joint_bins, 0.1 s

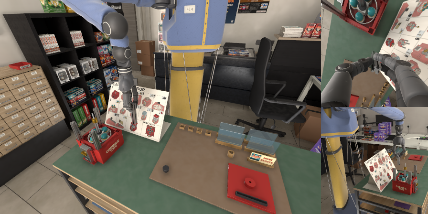R joints 99 58 -119 116 -69 -5 -31, 633 -382 253, -1 1 -100, -100 7 1, 5, tips 0 -14 176, 15 6 175, -15 19 178. Torso joints 935. Base. Camera 1244 -208 650, -84 -4 -55, -3 100 -2

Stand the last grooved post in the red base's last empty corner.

130 134 126 124 129 130 119 0 128 128 128 128 129 128 128 129 128 125 128 128 128
